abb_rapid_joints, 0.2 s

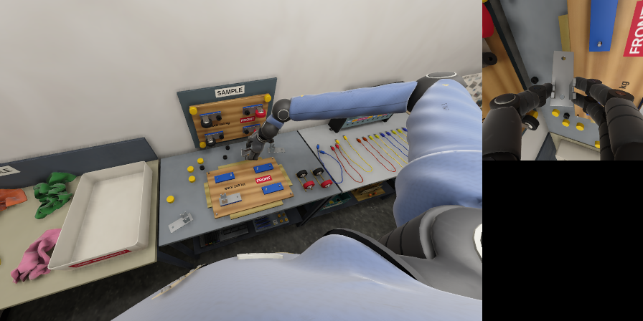R joints 84 53 -105 119 -49 -24 -29, 715 -195 159, 35 25 -90, -94 12 -33, 29, tips 0 -25 176, 15 26 178, -15 26 178. Torso joints 857. Camera 130 -24 865, 60 -13 -79, -22 -98 0
MoveAbsJ [83.5,53.1,-105.4,118.6,-49.4,-24.3,-29.2], vmax, fine, tool0;
g_MoveTo 28.8;
Set_thumb [0.0,-25.5,176.1];
Set_index [15.2,25.8,178.1];
Set_middle [-15.2,25.9,177.9];
Set_torso [857.2];

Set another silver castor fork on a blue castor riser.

MoveAbsJ [83.3,54.9,-103.6,119.2,-50.6,-20.6,-13.3], vmax, fine, tool0;
g_MoveTo 14.1;
Set_thumb [0.0,-2.6,166.7];
Set_index [15.2,5.8,171.1];
Set_middle [-15.2,6.9,170.9];
Set_torso [856.0];
